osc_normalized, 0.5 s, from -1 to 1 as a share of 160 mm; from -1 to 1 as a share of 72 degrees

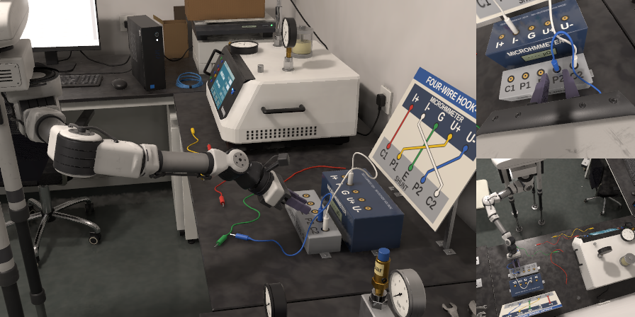R 868 -286 99, 81 -6 -59, -8 -100 -1, 27. Camera 418 -1430 804, 22 88 -42, 97 -24 -1

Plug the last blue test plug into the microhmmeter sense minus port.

[-0.281, 0.021, 0.011, 0.181, 0.296, -0.056, 0.51]
